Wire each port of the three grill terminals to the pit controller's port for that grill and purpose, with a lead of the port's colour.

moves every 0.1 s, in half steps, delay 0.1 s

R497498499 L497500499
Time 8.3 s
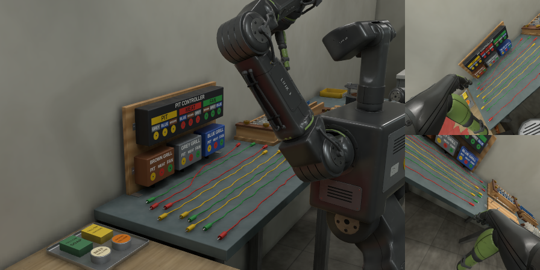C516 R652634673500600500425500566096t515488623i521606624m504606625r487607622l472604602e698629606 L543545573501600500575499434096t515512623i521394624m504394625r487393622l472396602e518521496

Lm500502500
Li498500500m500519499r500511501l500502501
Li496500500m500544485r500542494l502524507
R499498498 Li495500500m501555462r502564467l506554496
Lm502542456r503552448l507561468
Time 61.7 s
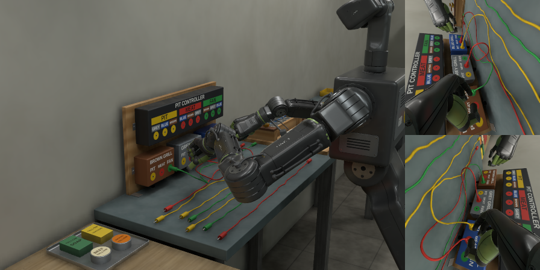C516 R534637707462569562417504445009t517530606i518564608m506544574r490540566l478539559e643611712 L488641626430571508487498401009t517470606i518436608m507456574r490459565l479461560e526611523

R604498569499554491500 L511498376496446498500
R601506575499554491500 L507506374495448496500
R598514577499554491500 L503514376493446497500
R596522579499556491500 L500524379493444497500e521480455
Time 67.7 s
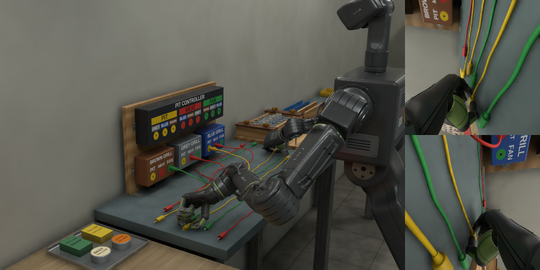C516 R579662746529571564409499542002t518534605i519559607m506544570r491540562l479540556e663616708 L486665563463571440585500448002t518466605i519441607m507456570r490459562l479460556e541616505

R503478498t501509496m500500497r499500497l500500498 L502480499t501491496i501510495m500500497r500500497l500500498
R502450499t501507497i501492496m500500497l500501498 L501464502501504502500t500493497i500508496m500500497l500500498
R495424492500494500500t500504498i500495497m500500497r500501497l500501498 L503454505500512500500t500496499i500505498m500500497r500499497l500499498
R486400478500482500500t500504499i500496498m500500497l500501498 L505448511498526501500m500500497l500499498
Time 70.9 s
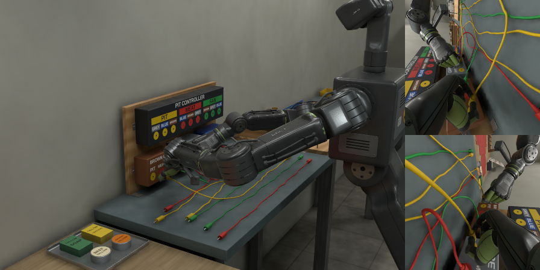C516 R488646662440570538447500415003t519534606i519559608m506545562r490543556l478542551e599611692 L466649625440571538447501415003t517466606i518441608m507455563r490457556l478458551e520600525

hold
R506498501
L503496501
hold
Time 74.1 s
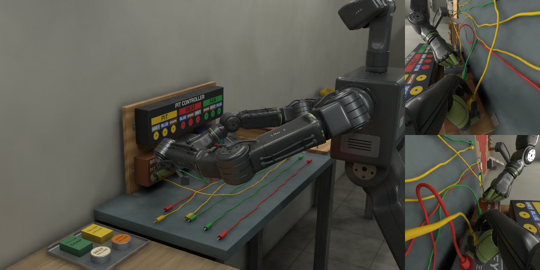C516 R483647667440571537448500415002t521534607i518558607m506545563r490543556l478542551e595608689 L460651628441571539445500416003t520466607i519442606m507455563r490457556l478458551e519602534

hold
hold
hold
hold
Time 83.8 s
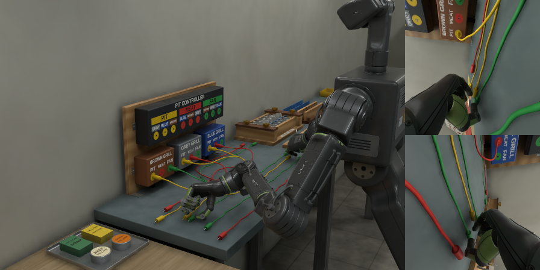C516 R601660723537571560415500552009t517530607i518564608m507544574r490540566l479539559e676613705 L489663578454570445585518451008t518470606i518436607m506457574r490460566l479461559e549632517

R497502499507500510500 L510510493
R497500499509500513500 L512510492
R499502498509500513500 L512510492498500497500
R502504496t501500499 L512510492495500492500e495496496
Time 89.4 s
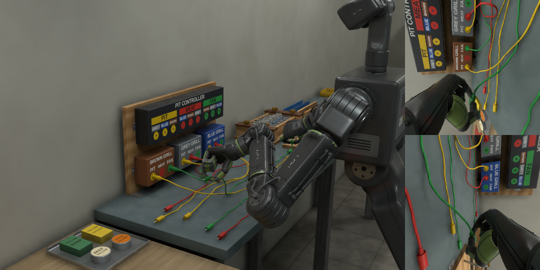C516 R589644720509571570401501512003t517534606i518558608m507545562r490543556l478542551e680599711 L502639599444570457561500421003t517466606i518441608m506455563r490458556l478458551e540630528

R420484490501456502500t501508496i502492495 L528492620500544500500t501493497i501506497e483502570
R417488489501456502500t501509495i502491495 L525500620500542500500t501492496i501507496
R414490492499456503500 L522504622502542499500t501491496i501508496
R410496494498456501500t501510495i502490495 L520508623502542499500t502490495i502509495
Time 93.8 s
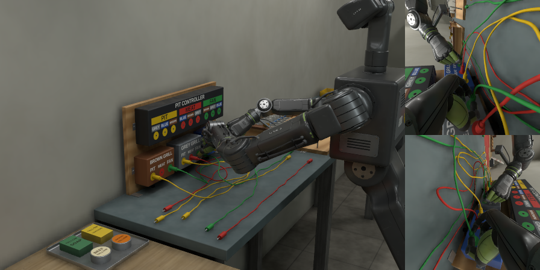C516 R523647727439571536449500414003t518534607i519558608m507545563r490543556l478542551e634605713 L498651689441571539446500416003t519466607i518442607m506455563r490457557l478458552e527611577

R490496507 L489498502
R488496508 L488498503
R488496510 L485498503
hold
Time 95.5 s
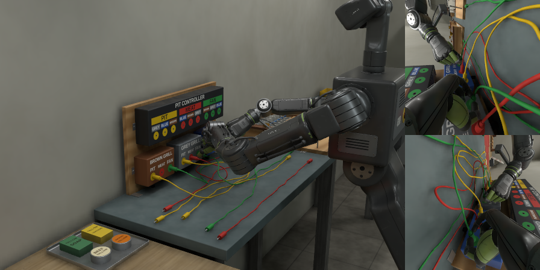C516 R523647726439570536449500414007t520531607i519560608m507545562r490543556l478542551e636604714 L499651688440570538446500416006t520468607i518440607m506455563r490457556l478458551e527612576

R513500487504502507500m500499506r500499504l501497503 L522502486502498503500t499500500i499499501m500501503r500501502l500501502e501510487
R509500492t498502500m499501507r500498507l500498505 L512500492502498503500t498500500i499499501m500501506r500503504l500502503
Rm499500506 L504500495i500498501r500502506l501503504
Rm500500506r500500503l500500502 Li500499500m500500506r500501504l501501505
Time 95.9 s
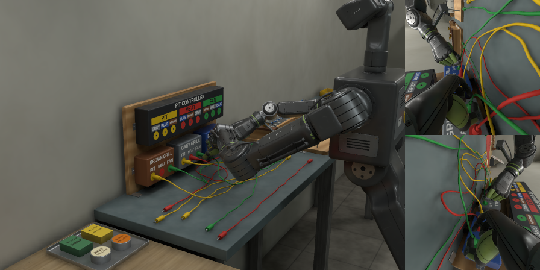C516 R526648725436566540448501415007t519531607i518562608m506544569r490541562l478539555e641605715 L503652685437568538448500415007t519469607i518439608m506456567r490459559l478460554e527615572

Rm500499504r500500502l501500502 Lt499500500m500500506l500500503
Rm500500502r500500502 Lr500500502l500500503
Rm500500501l501500502 Lr500500502
R501494497r500500502l500500502 L502496499m500500501r500500502
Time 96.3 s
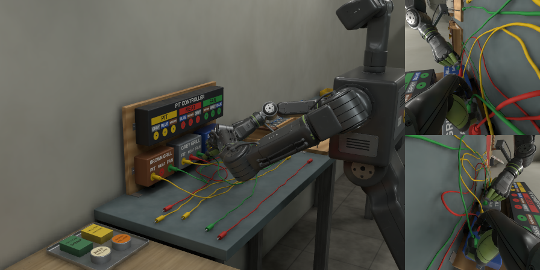C516 R526648725436566539448500415006t518532607i518562608m506544574r490541564l479539557e641605714 L503652685437568538448500415007t518469607i518438608m506456573r490460563l478461557e527615572

L502496499m500500501r500500502l501500501
R502496496 Lr500500502
L502496496
hold
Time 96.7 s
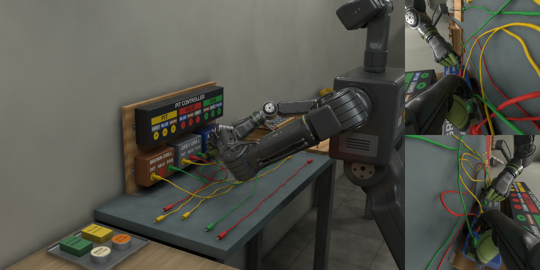C516 R526647725436566539448500415006t518532607i518562608m506544574r490541566l478539559e641605715 L503652686437568538448500415007t518469607i518438608m506456574r490460566l479461559e527615572

hold
R502500499t499505500i500495500 L500498496t500495499i501505500
R502502503 L498496494
Ri501495500 Lt500495500i500505500
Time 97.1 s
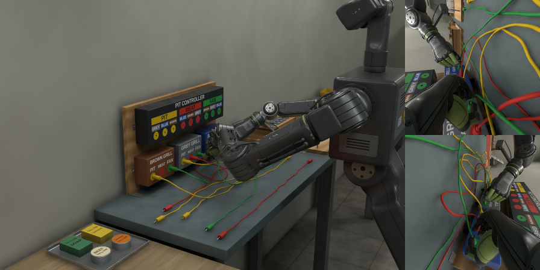C516 R526648725436566540448500415003t518534607i518560608m506544574r490541566l478539559e641605714 L503652685437568538448500415004t518467606i519440608m506456574r490460566l479461559e527615572

Ri501495500 Li500505500
R500494496i500495500 L500496500i500505500
R495494496t501497499i500499499 L497494502t500504500i501505500
R491494501t501501498i501497498m500500499r500500499 L493496504t500503500i500501500
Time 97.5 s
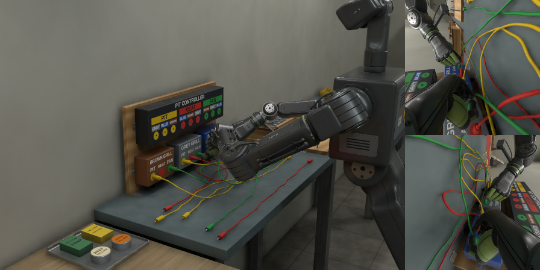C516 R526648725436566539448500415000t517536607i519555609m506544574r490541566l478539559e641605714 L502651685438568538448500415000t518463607i519446608m506456574r490460566l479461559e527615572

R491496504t501506496i502493496m500500497r500500497l501501498 L491498504t500498498i501503498m500500499r500500499
R489496505i501493497 L489498502t500494498i500503498m500500497r500500497l500500497
R487494509t500507497i501493497m500500497r500500497l501501497 L488498503t500496498
R484494513t499508497i500492497m500500497r500500497 L486498504t500496499m500500497r500500497
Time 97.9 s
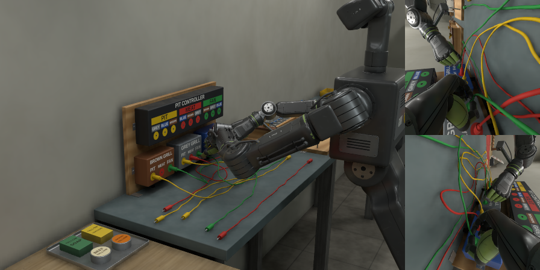C516 R525648725436567539448500415000t519536606i520554607m506544571r490541564l479540557e639606714 L501651686438568538448500415000t518465606i519446608m506456572r490460564l479461558e527614574

R479494516m500500497l500500498 L480498506t500495498i501505497m500500497r500500497l501499498
R476494518m500500497r500500497l500500498 L477498508t500494498m500500497l501499498
R474494522 L474498507i501506497m500500497r500500497l501499498
Rm500500497r500501497l500501498 L474498507t500493498i501507497m500500497r500500497l500500498
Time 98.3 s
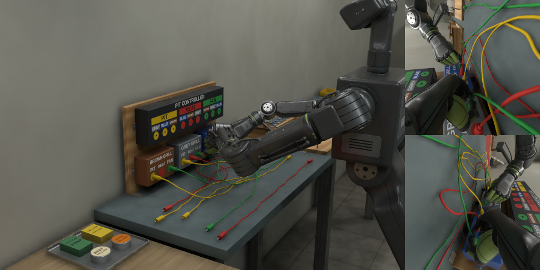C516 R524648726436567538449500414000t520535606i519554606m506544568r490541561l479540555e637606713 L501651687438568538447500415000t518465605i519446607m507456569r490460561l479460555e527613575

Lt500492497m500500497l500500498
Ri501493498m500500497r500501497l500501498 Lm500500497r500499497l500500498
Lm500500497l500499498
R479498519 L473496506
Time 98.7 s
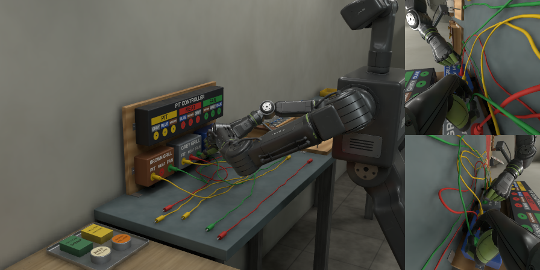C516 R524647726436567539449500414000t520535606i519554606m507544565r490542558l478541553e636606713 L501651687438568539447500415000t519465605i519446606m507456565r490459558l479460552e527613576

R477498520m500501498r500501499l500501499 L471496507
R474496522 L468496509m500499499r499499499l500499499
hold
hold
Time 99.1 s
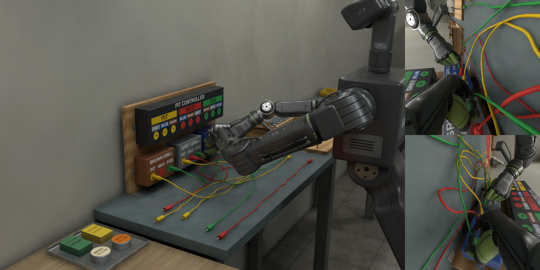C516 R523647726436567538449500414000t521535605i519554605m507545562r490543556l478542551e635606713 L501651687438568539447500415000t520465605i519447606m507455563r490458556l478458551e527612576

hold
R490498514t498507497i501495499m500500501l500499500 L483496499t499493498i501505498m500500501r500499500l500500501
R503498505t497503499i500501501m500499505r500500503l501498502 L495496492t498498500i500499500m500501505r500500503
R514500496t497497500i499507502m500499509r500499504l501498506 L506496484t498504501i499493501m500501509r500501508l501501504
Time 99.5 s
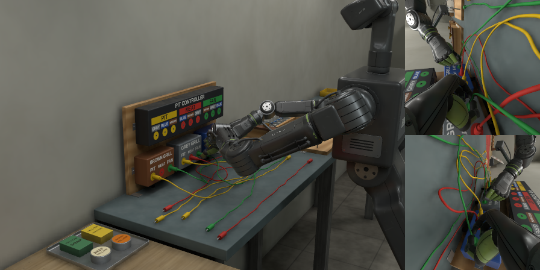C516 R523647726436566539448500415000t521535606i519554606m507544564r490543557l478541552e637606714 L501651687438568539447500415000t519464605i519445607m507455564r490458557l478458552e527613574

R522498490500502500500t497495501i498509502m500501508r500498506l501498507 L518494479t499506502i499491501m500499508r500501506l501502505
R525490484500508500500i498509502m500500506r500499504 L531482470499488498500i499492501m500500503
R525476484500516500500i499504501m500499504 L541466460500476500500t500503501m500500502r500500502
R527470487500526500500i500501500m500499503r500500502l500500502 L543456430500464500500i500499500m500501503r500500502l500500502
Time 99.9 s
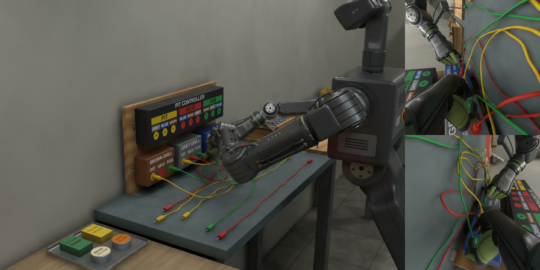C516 R527646725439566543442501418008t518531606i518564608m507544573r490541563l479539558e644604716 L505648681435568533455500411009t518469607i518436608m507456571r490459563l479460556e528618569

R527470494498532501500r500500502 L539458401502456499500r500500502
R522474505497534499500r500500502 L527466383502454499500i500501500r500500502l500500502
R518478517497536499500r500500502 L518476377500458500500
R517484527497538499500r500499501e508506497 L512486375499462498500r500501501
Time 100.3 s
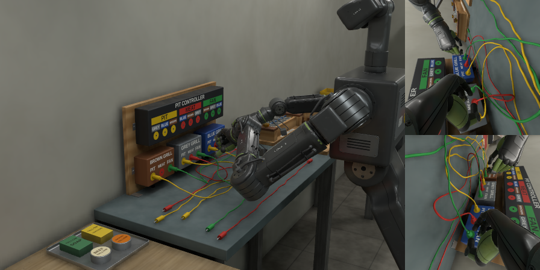C516 R533641727450567555426500433008t518530606i518564608m507543574r490541565l478539560e649601717 L512641660428568514482501402009t518470607i518436608m507456574r490459565l478460558e531625559

R517488534498538501500r500499501 L510490375499464498500
R517492544500536500500 L509494373499466498500l501501501
R514496548499536498500 L507498371500468500500
R512498552499538498500 L505502371498470501500
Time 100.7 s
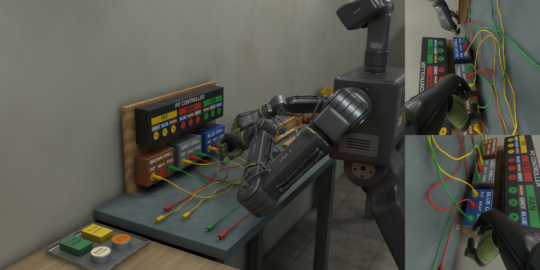C516 R538639736468568566410499457008t518530606i518564608m507543574r490540566l478539560e650603716 L513639632428569495508502400009t518470607i518436608m507456574r490460566l479461559e535629543

R510500553500538500500 L502504370497470499500
R510504556500536500500 L500506371499468498500e519480407
R508508557499536498500 L497508373499468498500
R507512555499538498500 L482512376499466498500
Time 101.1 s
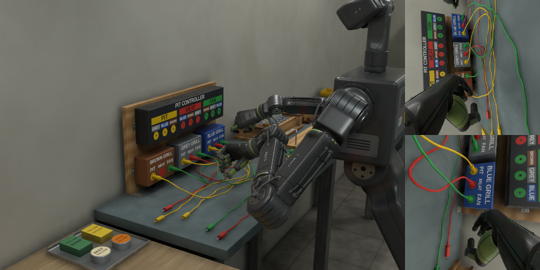C516 R541641750490569571401499487008t518530606i518564608m507543574r490540566l478539560e645607714 L514640600432570477534502406009t518470607i518436608m507456574r490460566l479461560e541625517

R506512553500538500500 L468518380499464498500
R504516550500536500500 L468522380499462498500
R503520546500536500500 L475526380499460498500
R503524538500536500500 L491532379499458498500
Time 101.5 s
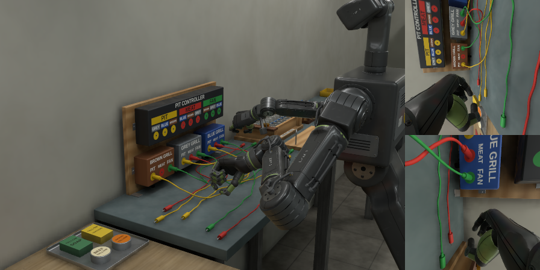C516 R543645761511570570401499516008t518530606i518564608m507543574r490540566l478539560e637611711 L507645573442570459559502420009t518470607i518436608m507456574r490460566l479461560e547613497

R502526532500536500500 L507538386499456498500
R500524522500532500500 L521540408499460498500e518470469
R500522512502526499500 L528540432499466498500
R500518507502518499500 L518534462500474500500
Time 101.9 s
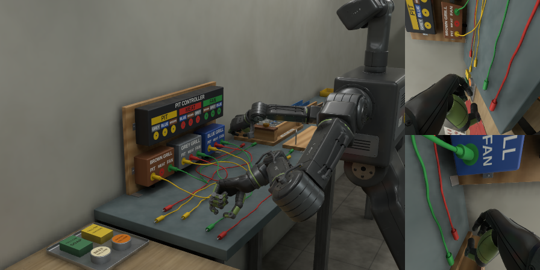C516 R544651766528571565408500539008t518530606i518564608m507543574r490540566l478539560e627614707 L511653552457571444580501440009t518470607i518436608m507456574r490460566l479461560e551606489

R499512503500512500500 L507526486500480500500
R501504502500506500500 L503514498
L503502501499496498500
hold
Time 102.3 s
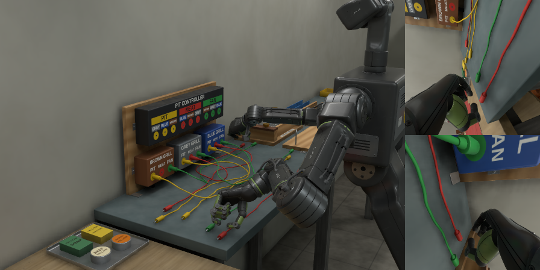C516 R543653767532571563410500545008t518530606i518564608m507543574r490540566l478539560e624614705 L512657550463571440585501448009t518470607i518436608m507456574r490460566l479461560e553610490

hold
hold
hold
R503498501 L501500502
R504500502
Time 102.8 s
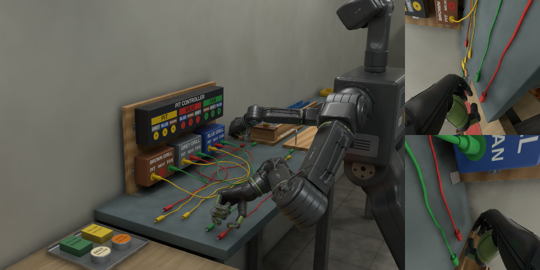C516 R543653767532571563410500544008t518530606i518564608m507543574r490540566l478539560e624614705 L512657550463571440585500448009t518470607i518436608m507456574r490460566l479461560e553611491

hold
hold
hold
R505514492500502500500 L497514499501498502500
R507530486 L493532500
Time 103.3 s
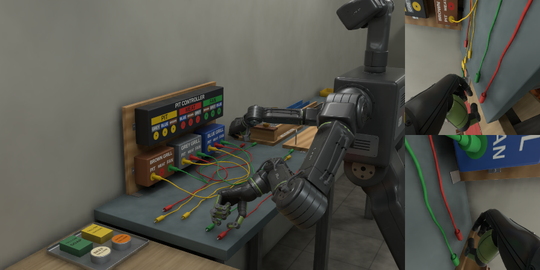C516 R544654767532571563410500544008t518530606i518564608m507543574r490540566l478539560e624614705 L512657550463571440585500448009t518470607i518436608m507456574r490460566l479461560e553611491

R507536488 L494536499500498500500
R504530495 L497530499
R503522498 L500522500
R502514499 L503514501
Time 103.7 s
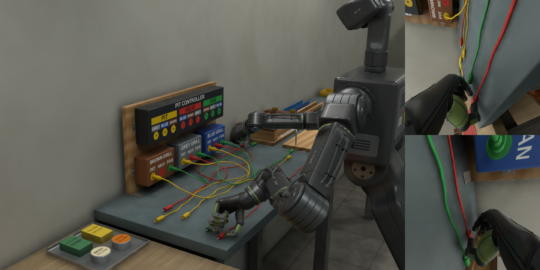C516 R545661765532570563411500545008t518530606i518564608m507543574r490540566l478539560e624617703 L511665550464571439586500449009t517470606i518436608m507456574r490460566l479461560e555615492

R502506499 Lt501500500
hold
hold
Lt502500501
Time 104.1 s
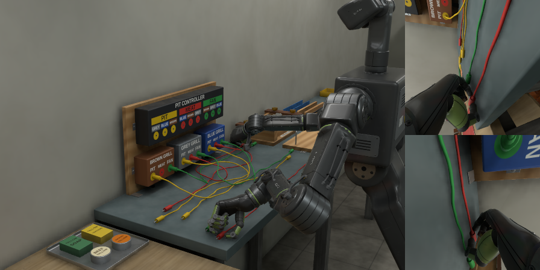C516 R545662765532570563411500545008t517530606i518564608m507543574r490540566l478539560e624618703 L511665550463571439586501450008t516470606i518437607m507456574r490460566l479461560e555615492

Rt500505500i500495500 Lt502496501i501504501
L502506499
R500500500 L500506500t501496500i500505500
R500502500t501499500i501495500 L502506499t501497500i501505500
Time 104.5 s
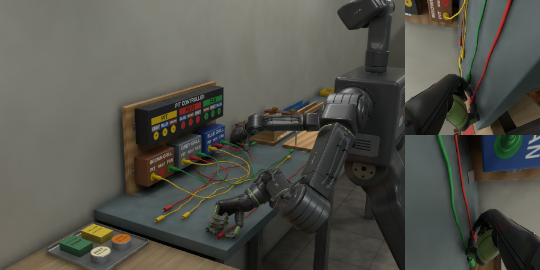C516 R545662765532571563411500545003t517534606i518561608m507543574r490540566l478539560e624618703 L510665551463571440586502449005t517467606i518438608m507456574r490460566l479461560e555615492

Rt501500499i501497499m500500499l501500499 Lt501500500i501505500
Rt501505497i501494497m500500497r500500497l501500497 Lt501501499i500502499
R503502498t501510495i502491495 Lt501497497i501505497m500500497r500500497l500500498
Rm500500497r500500497 Lt501493496i501508495
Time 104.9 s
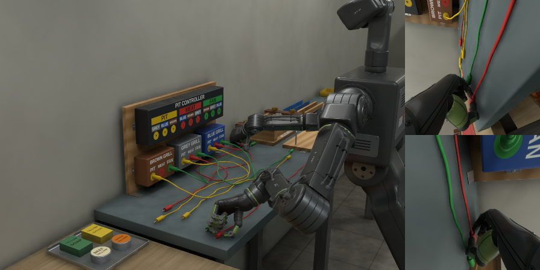C516 R544662766532571563411500545002t517534606i518559607m507543573r490540564l479539558e624618703 L510665551463571440586501449004t517467606i518440608m507456574r490460566l479461559e555615493

Rm500500497r500500497l501500497 Lt501492497m500500497r500500497l501500497
Rm500500497r500500497 Li502509496m500500497r500500497l501499497
R503500498t501509496i501490495m500500497r500500497 Lt501492497m500500497r500500497
R503494498t501510496m500500497r500500497l500500498e503492508 L506496498i502510496m500500497r500500497l500500498
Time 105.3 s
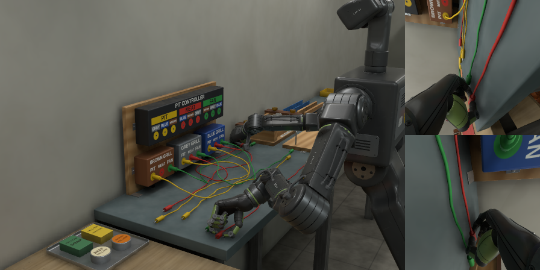C516 R544662765532571563411500545002t517534606i519559608m507544569r490540561l480539555e624618703 L510665551463571440586501449002t517466605i518440607m507456570r490460562l479460556e555615493

R503482498500500500500 L506486498499502498500m500500497r500500497l500500498
R501456497t501509496i502491496m500500497r500501497l500500498 L503468501498506501500
R500432493500496500500t501506497i501494497m500500497l500501498 L501452509500512500500t501494497i501507496m500500497r500499497l500499498
R498408478500482500500t501504498i501495498 L491442527500526500500t500497499i500505498m500500497l500499498
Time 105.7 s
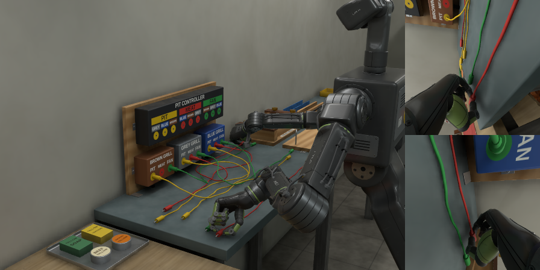C516 R544656765532571563411500545002t517534606i519559608m507544565r491540558l479539553e626615706 L510661551462571440585501447002t517466606i519441608m507456567r490460559l479460553e553611491

R494392461500468500500m500501498r499501499 L483440547498540501500m500500497
R491392442498462501500t501505497i501494497l500501499 L479448563498546501500t500496498m500499498r500499499l500499499
R486402426498460501500t500506497m500501499r499502499 L477456575500548500500t500495498i501506497l500499499
R479416411500460500500t500508496i501493496 L484466579500548500500t501493497i502507496r500499499
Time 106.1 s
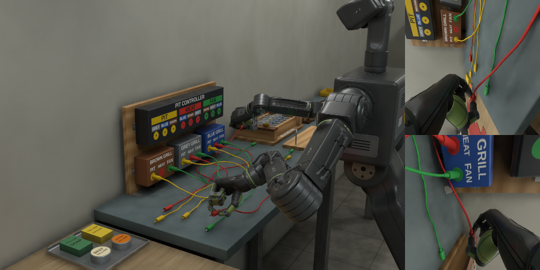C516 R542634755515571569402499522003t518534606i519558608m507545563r490541557l479541551e634609712 L505650563446570454565500424003t517466606i518441608m507456563r490459557l478459552e548606491

R475428402499460498500i501492496l500501500 L493474581500546500500i502508495r500499499
R472438394499462498500t501510496i502491495 L487482587500546500500t501491496i502509495r499498499
R472446390500462500500t501511495i502490494r500501500e483484504 L477486593500544500500i501510494e472518537
R469456389498462501500t501509496i502491495 L471492595501542502500e467518545
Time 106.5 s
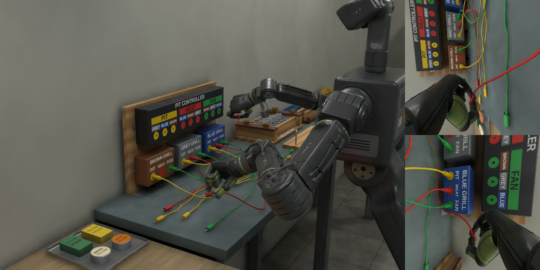C516 R535619734495570571400500493003t517534606i519558608m507545563r490542556l478542551e633605713 L501645583434570475535499406003t517466606i519441608m507455563r490457556l478458551e542609498

R466460389497462499500t501510495 L468496597501542502500t501490495i502511494
R464468385497462499500t501509495 L465500597502542499500
R461472387498460501500t501505497i501494497r500500499 L462502596502542499500
R457476390498458501500t501504498i500495497 L458506594500544500500
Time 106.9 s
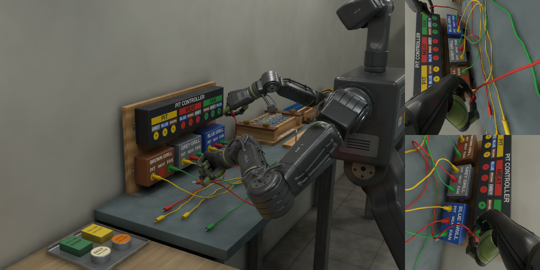C516 R526612709475571566407500464002t517534606i519558608m507545563r490543556l478542551e625604711 L493644605429570497504500400003t518466606i520442608m507455563r489457556l478458551e535612509

R452480396500456500500 L456508590500546500500
R443488408500452500500t501506498i501494497 L451510586500546500500
R438494423498450501500t501507497i502493496 L447514580500546500500
R443502456498454501500t501508496i502492496 L449514561502542499500
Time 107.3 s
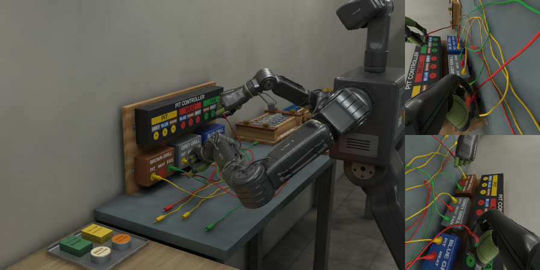C516 R513609687454571554425501434002t517534606i518558608m507545563r490543556l478542551e614603707 L483647626432570521470499405002t518466606i520442608m507455563r489457556l478458551e525608523

R451506484498462501500t501509496i501491495 L454512544502534499500
R464506504498472501500t501510495i501490494 L467508526500524500500
R478504510499480503500 L479504516500516500500t501491496i500509494
R491502508 L492500505500510500500t501495498i500506496m500500499
